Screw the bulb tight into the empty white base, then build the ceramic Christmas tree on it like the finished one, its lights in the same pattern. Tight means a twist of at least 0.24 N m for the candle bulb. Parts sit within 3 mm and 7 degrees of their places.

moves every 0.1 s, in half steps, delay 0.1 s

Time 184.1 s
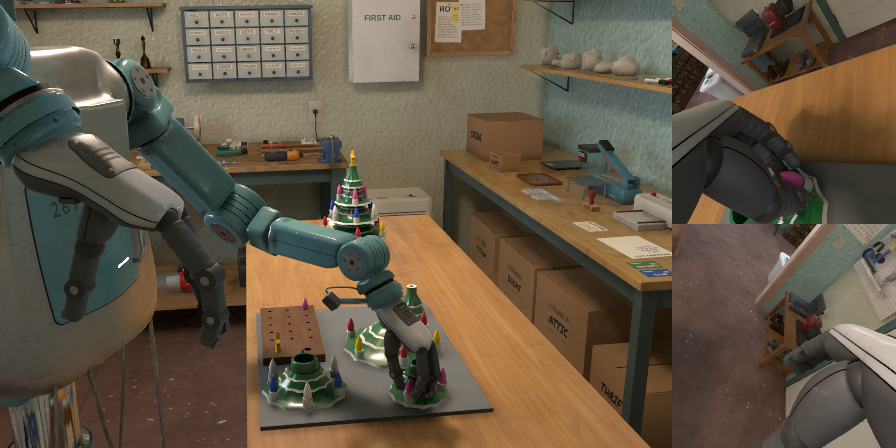C516 R462549372500600500596500472096t515488623i521606624m504606625e382541358 L526641512500600501424500565020t515470625i524436625m507435626e451584569

L498456504500498500500
L493448517500484500500
L483454534500468500500
L467464562500454500500
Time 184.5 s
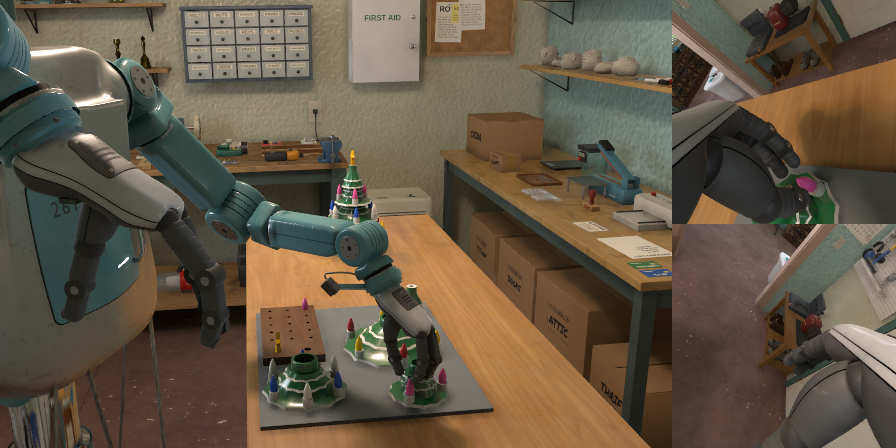C516 R462549372500600500596500472096t515488623i521606624m504606625e382541358 L526634513500600501421500561020t515471625i524436625m507435625e450583572

L456474590500444500500
L446486608500444500500
L441496614499448502500
L441502616499452502500
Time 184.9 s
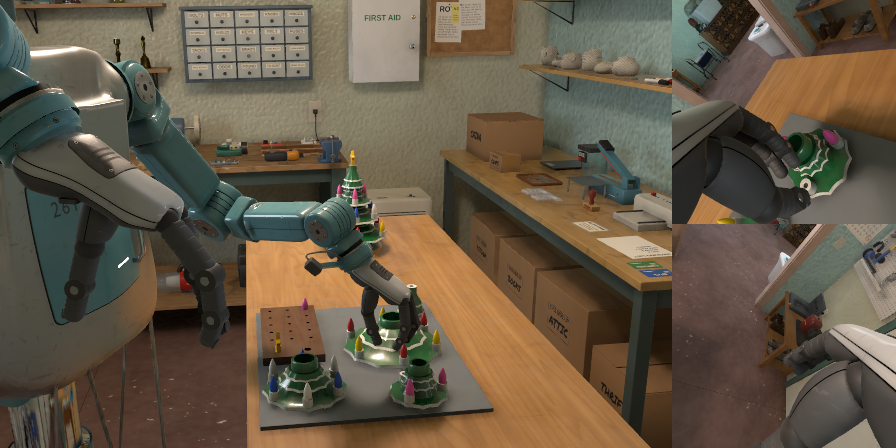C516 R462549372500600500596500472096t515488623i521606624m504606625e382541358 L517628530500600500404500528020t515471625i524436625m507435625e437585584

L441506616500456500500
L441510616502458501500
L442510617502458501500
L442512617502458501500
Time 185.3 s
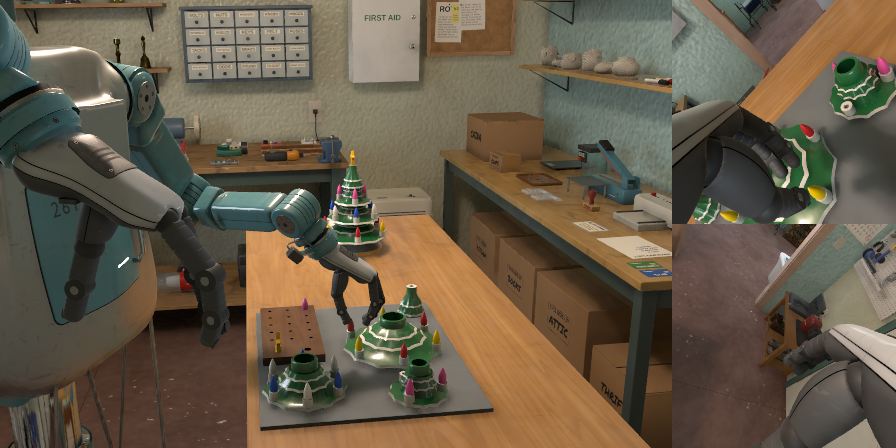C516 R462549372500600500596500472096t515488623i521606624m504606625e382541358 L504628555500600500400500495020t515471625i524436625m507435625e419582596

L442514617502456501500
L441516616501454503500
L441518614499452502500
L442518612500448500500
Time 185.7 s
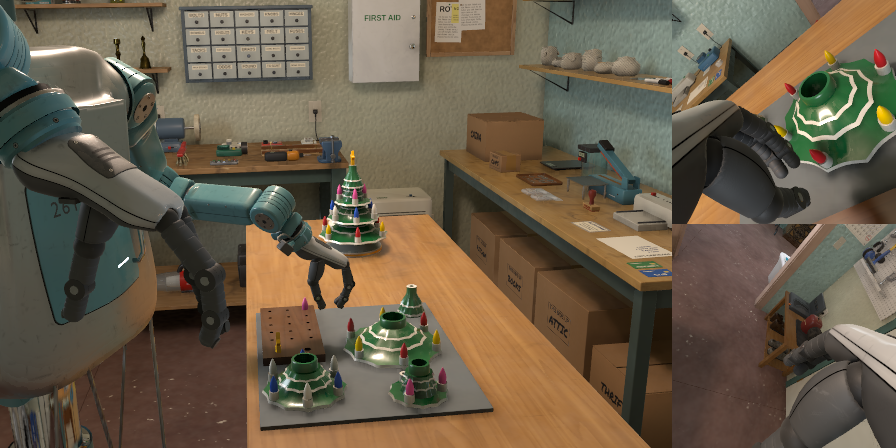C516 R462549372500600500596500472096t515488623i521606624m504606625e382541358 L492631580500600500407500463020t515471625i524436625m507435625e402578601

L447518606502444501500
L456516584502448501500
L470512557502458501500
L486508529501476503500
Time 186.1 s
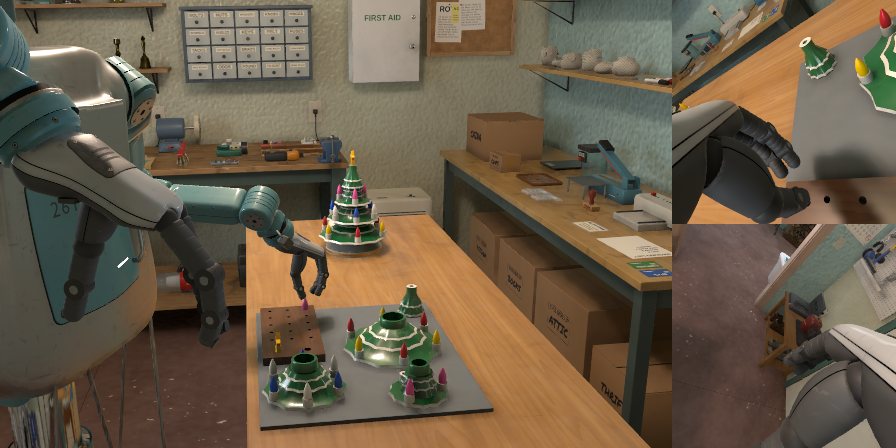C516 R462549372500600500596500472096t515488623i521606624m504606625e382541358 L481634601500600500428500431020t515471625i524436625m507435625e391579598

L496504509
L500502500500500500500
hold
hold
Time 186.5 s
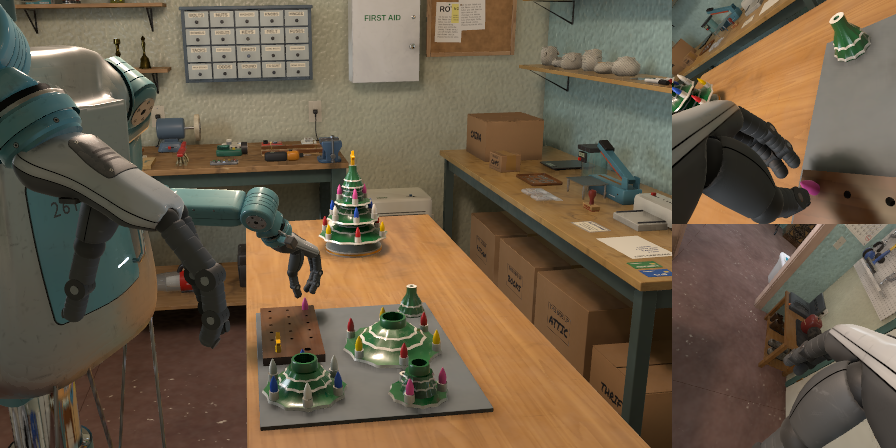C516 R462549372500600500596500472096t515488623i521606624m504606625e382541358 L479635605500600500436500424020t515471625i524436625m507435625e390580596

hold
hold
L501516498
L501532498
L500536500
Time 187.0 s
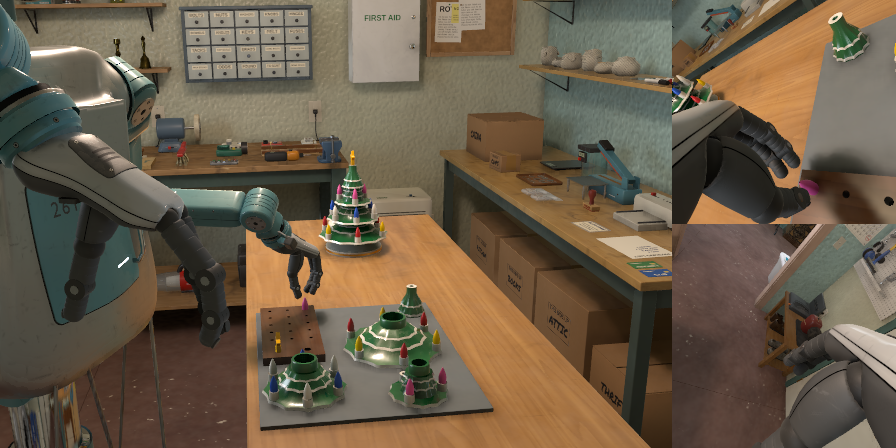C516 R462549372500600500596500472096t515488623i521606624m504606625e382541358 L479636605500600500435500424020t515471625i524436625m507435625e390580595

L500532500t500497500i500503500m500502500
L500520500t500494500i500505500m500504500
Li500505500m500504500
Lt500495500i500506500m500504500
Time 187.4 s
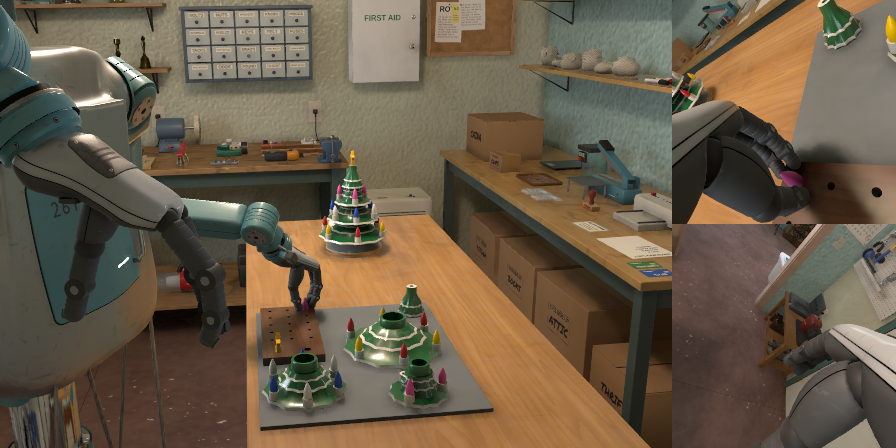C516 R462549372500600500596500472096t515488623i521606624m504606625e382541358 L479642605500600500435500424016t515468625i524438626m507437625e391582593

Lt500495500i500506500m500504500
Lt500495500i500506500m500504500
Lt500500499m499500500
Lt500495498i499502499m500502499
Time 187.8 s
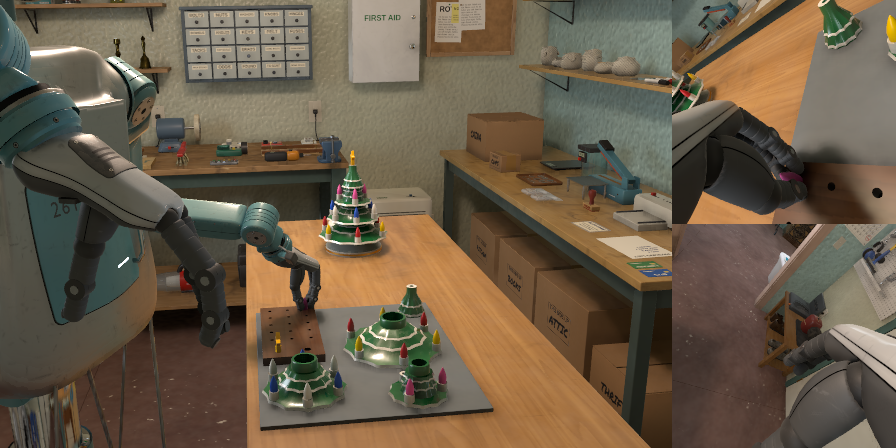C516 R462549372500600500596500472096t515488623i521606624m504606625e382541358 L479642605500600500435500424006t515464625i524444626m507441625e391582593

Lt501489496i499504498m500504498
Lt501487496m500505498
L500498500t501491497i499504498m500504498
L500484500
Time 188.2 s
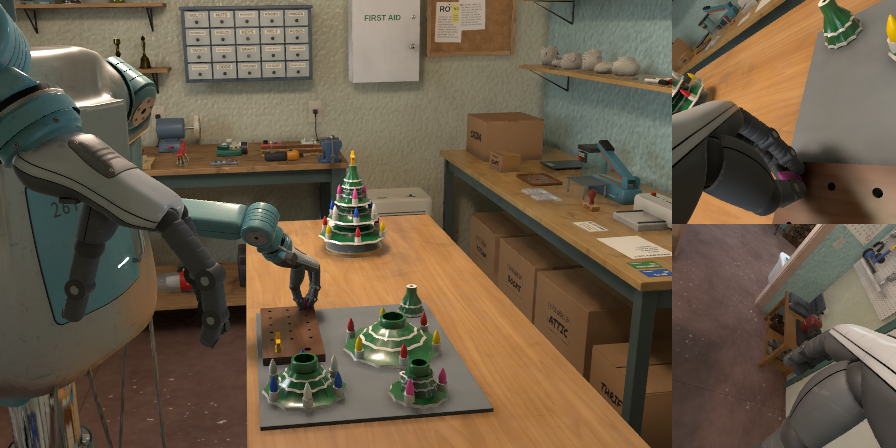C516 R462549372500600500596500472096t515488623i521606624m504606625e382541358 L479642605500600500435500424004t516462624i524445626m507441625e391582593

L501468498e501488513
L511462485
L522466464m499505498
L541474433t501491497i499505498
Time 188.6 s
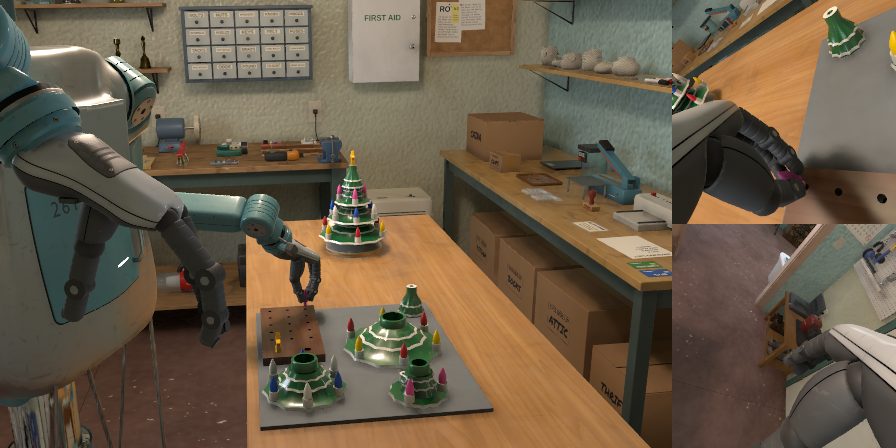C516 R462549372500600500596500472096t515488623i521606624m504606625e382541358 L480637604500600500435500424004t516462624i524445625m507441625e391581595

L556480408
L566486395
L568490390t501490497m500506498
L568494390t501489496i498505498m500506497e590532440
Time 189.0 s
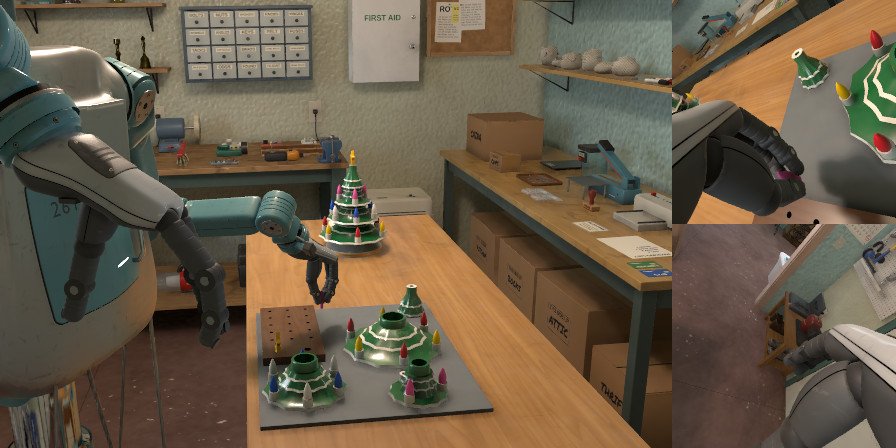C516 R462549372500600500596500472096t515488623i521606624m504606625e382541358 L490633586500600500435500424003t516462624i524445625m506441625e404588589

L569496388e591526434
L569500388
L569502388
L569502388
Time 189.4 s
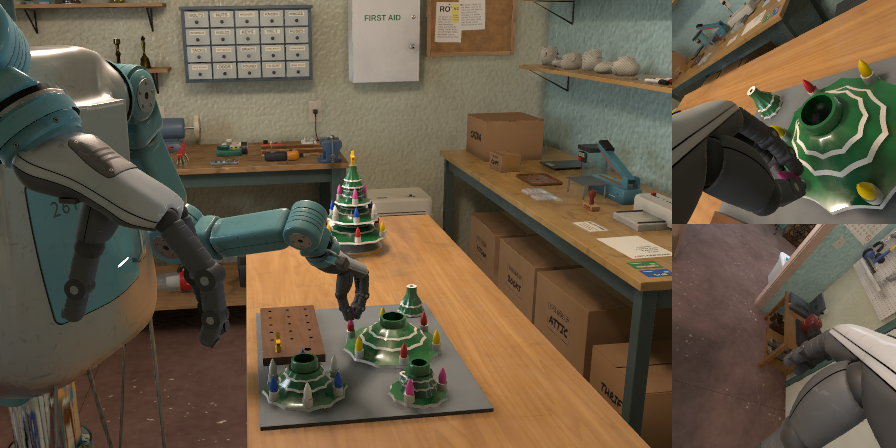C516 R462549372500600500596500472096t515488623i521606624m504606625e382541358 L505632563500600500435500424003t516462624i524445625m506442625e423594574

L566504389
L563508396
L557512407e565478434
L542518431e553476461
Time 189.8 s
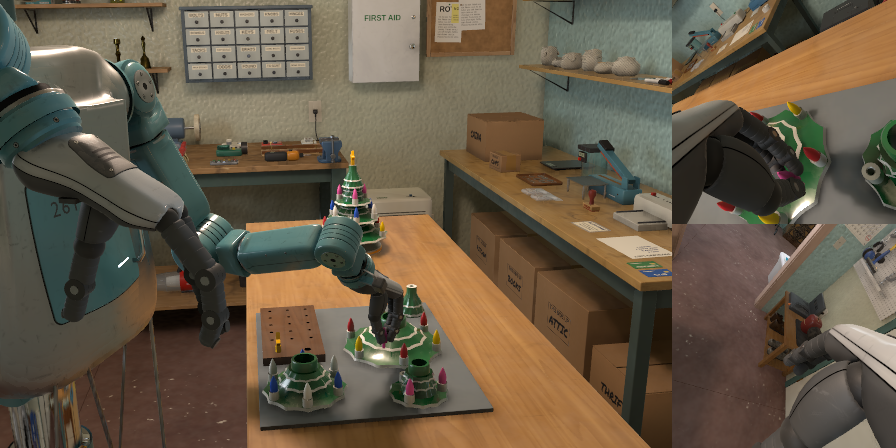C516 R462549372500600500596500472096t515488623i521606624m504606625e382541358 L519633539499600500435500424003t516461624i524445625m506442625e439594555

L524520458e531484478
L510514482
L502506494
hold
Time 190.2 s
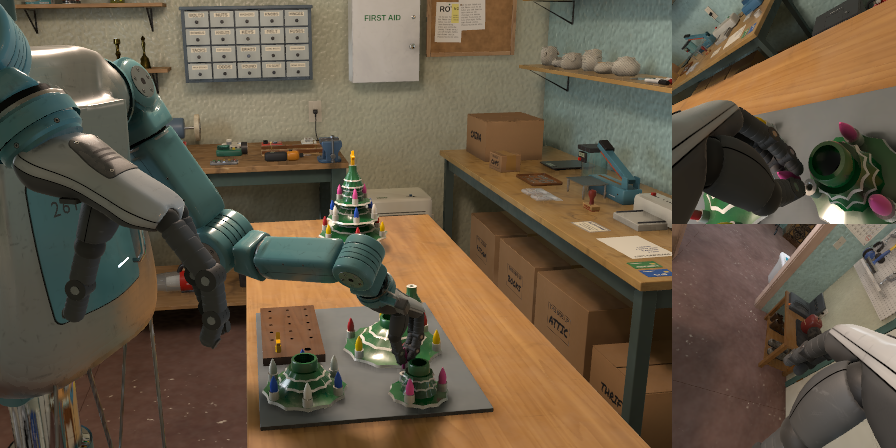C516 R462549372500600500596500472096t515488623i521606624m504606625e382541358 L526636529500600500435500424003t516461624i524445625m506442625e447590548

L500500500
hold
L500504500
L503508499t500489496e506496507
L501508498e509494510
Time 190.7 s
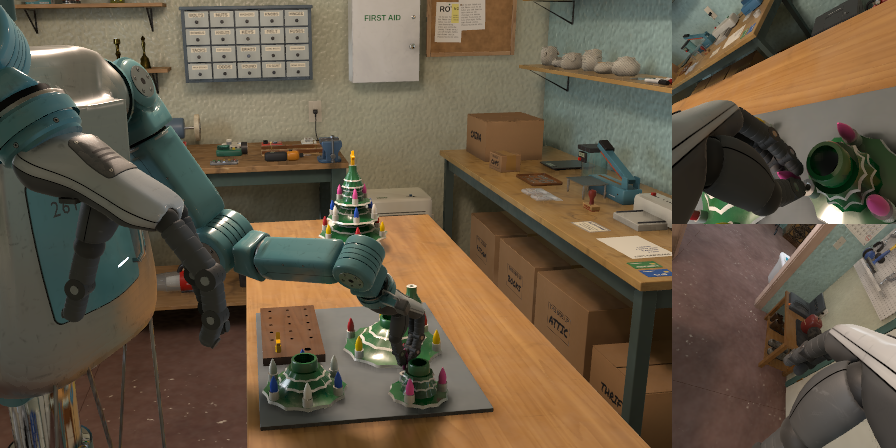C516 R462549372500600500596500472096t515488623i521606624m504606625e382541358 L526637529500600500435500424003t516461624i524445625m506442625e447590548

L500508500e507496509
L499510502e502498505
L500510500
L500510500
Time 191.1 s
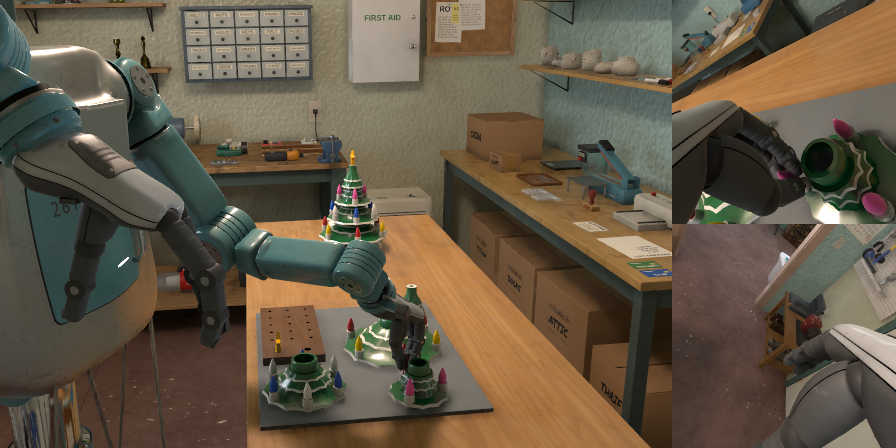C516 R462549372500600500596500472096t515488623i521606624m504606625e382541358 L526639528500600500435500424003t515461624i524445625m506441625e448589550

L500510500
L500510500
L500508500
hold
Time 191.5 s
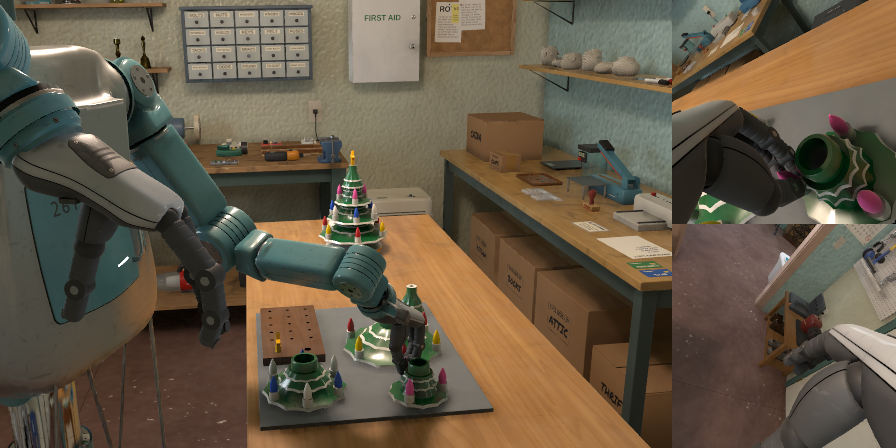C516 R462549372500600500596500472096t515488623i521606624m504606625e382541358 L526641528500600500435500424003t515461624i524445625m506441625e448589550

L500502500
hold
hold
Lt500492498i499504499m500505498
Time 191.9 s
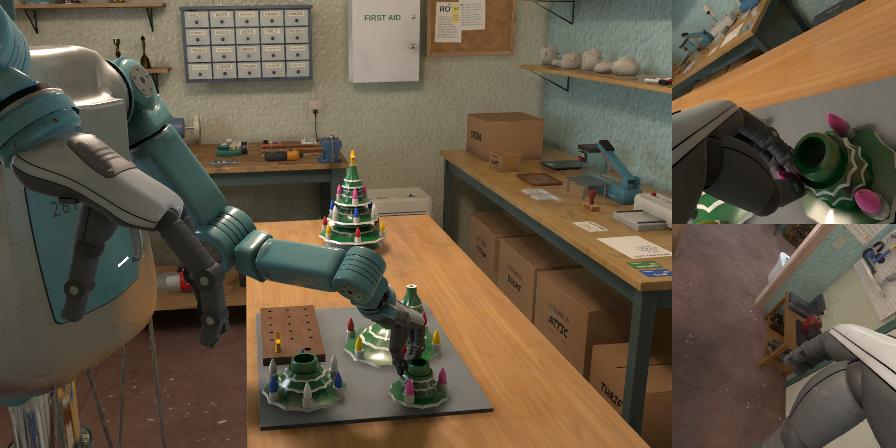C516 R462549372500600500596500472096t515488623i521606624m504606625e382541358 L526641528500600500435500424003t515462624i523445625m506441624e448589550

Lt500497499i500501499m500502499
Lt500501500i500499500m500499500
Lt500501500m500498500
Lt500502500i500498500m500498500
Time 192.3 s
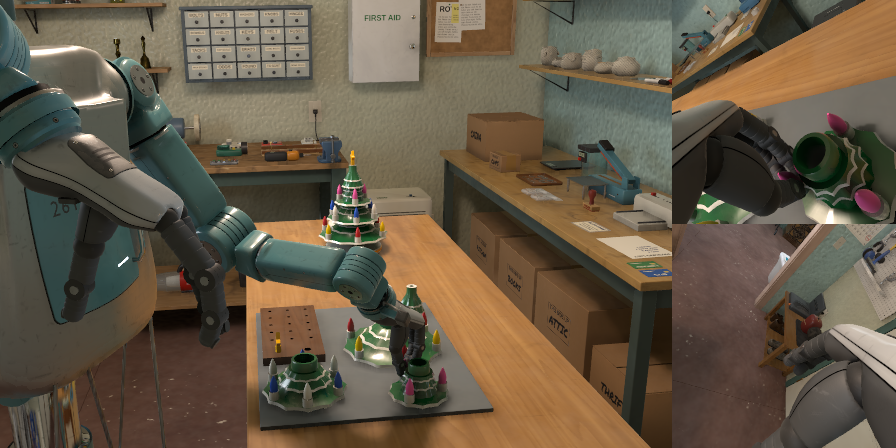C516 R462549372500600500596500472096t515488623i521606624m504606625e382541358 L526641528500600500435500424006t515463624i524444625m506441624e448589550

Lt500502500i500497500m500497500
Lt500505500i500493500m500495500
Lt500505500i500493500
Lt500505500
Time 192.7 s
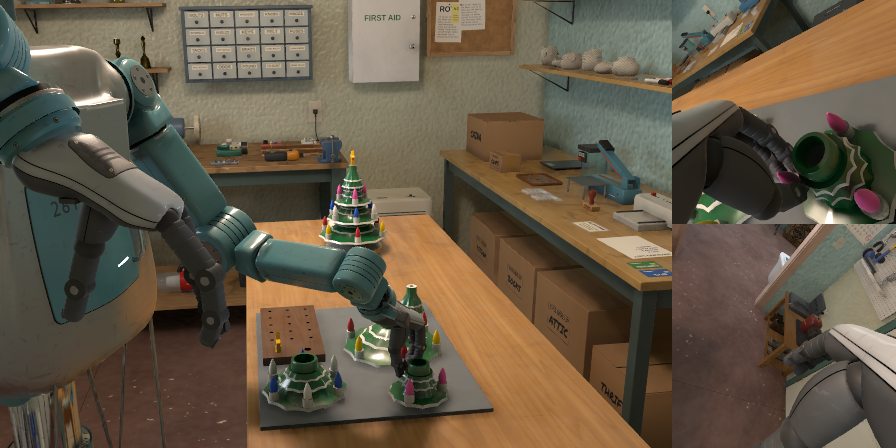C516 R462549372500600500596500472096t515488623i521606624m504606625e382541358 L526642528500600500435500424014t515467624i524439625m506436625e448589549

Lm500500501
L500496500
L500476500
L500454504t500504501i500496501m500497500
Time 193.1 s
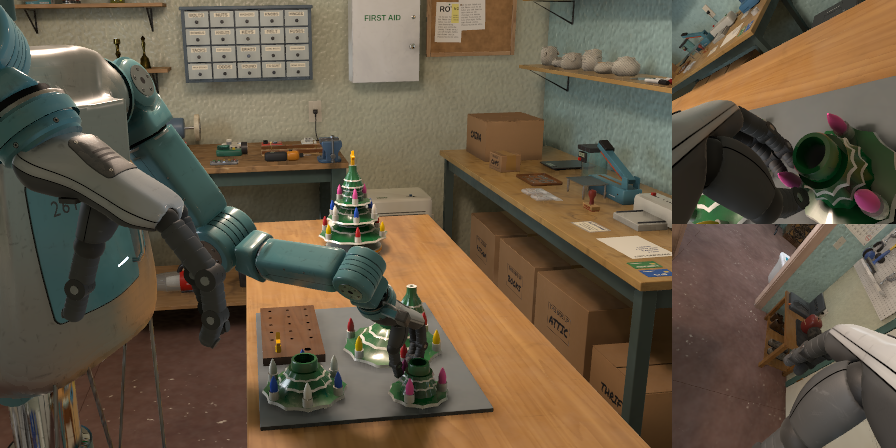C516 R462549372500600500596500472096t515488623i521606624m504606625e382541358 L526641528500600500435500424020t515470624i524436625m506435625e448589550

L499448519500496500500t500509501i500491501m500491500
L498454540502492501500t500514500i500486500m500486500
L496466576502488501500t500517500i500483500m500483500
L494476608500488500500t500514500i500487500m500487500
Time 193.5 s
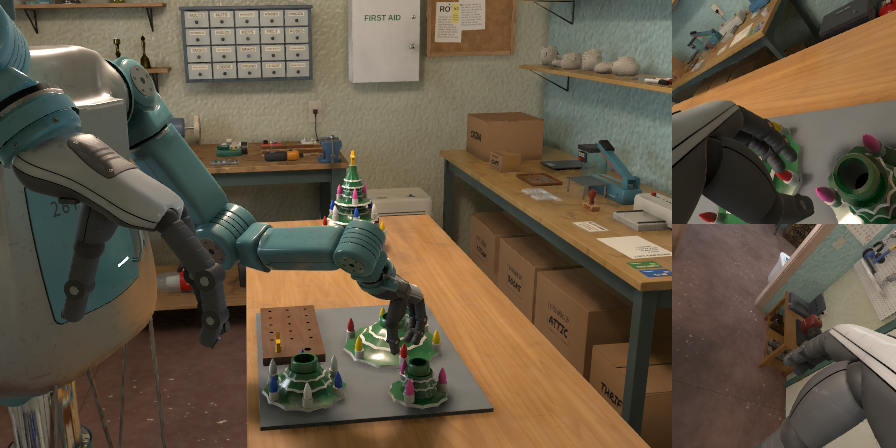C516 R462549372500600500596500472096t515488623i521606624m504606625e382541358 L526630535500600500438500421040t515480625i524425625m506425626e448589553

L491484624500486500500t500509500i500492500e482496579
L492490622500486500500
L495496600500488500500
L497500568500490500500
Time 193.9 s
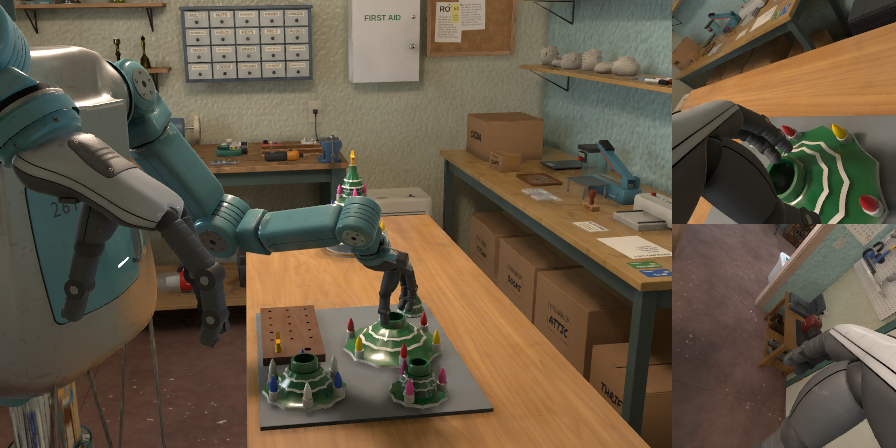C516 R462549372500600500596500472096t515488623i521606624m504606625e382541358 L524627560500600500446500416062t515492625i524415626m506415625e445588568

L499500534
hold
hold
L500500500
L500502500
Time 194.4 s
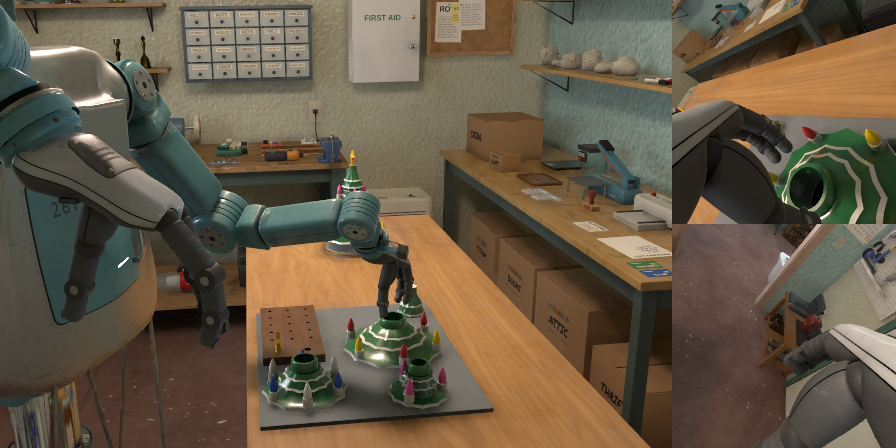C516 R462549372500600500596500472096t515488623i521606624m504606625e382541358 L524627566500600500449500414062t515492625i524414625m506415625e443588572

L500516500
L500530500
L500536500
L500532500t500498500i500503500m500503500
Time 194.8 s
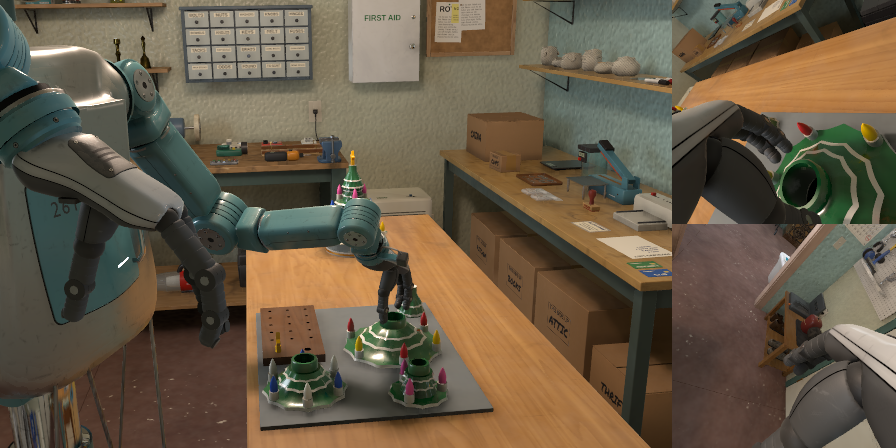C516 R462549372500600500596500472096t515488623i521606624m504606625e382541358 L524632566500600500449500414062t515492625i524414625m506415625e442588572

L500520500t500496500i500505500m500505500
Lt500496500m500505500
Lt500496500i500505500m500505500
Lt500496500i500505500m500505500
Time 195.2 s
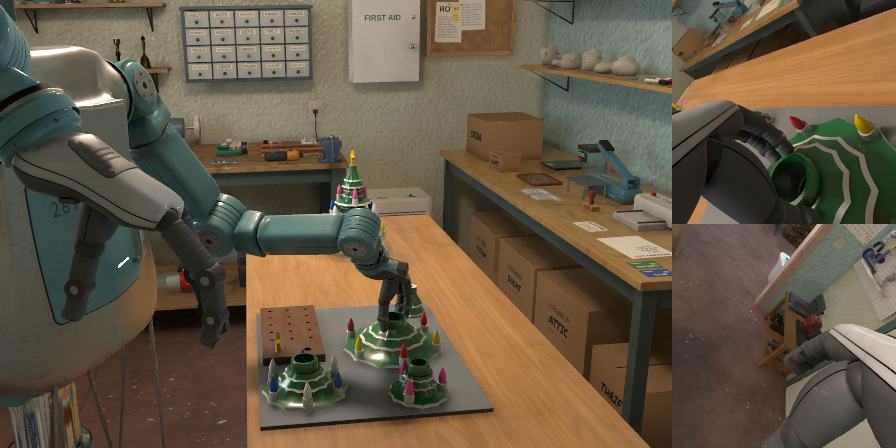C516 R462549372500600500596500472096t515488623i521606624m504606625e382541358 L524635566500600500449500414054t515489625i524419625m506419626e442589571

Li500505500m500501500
Lt500496500i500505500
Lt500496500i500505500
Lt500500499i500501500m500501500
Lt501488498i499506499m500507498
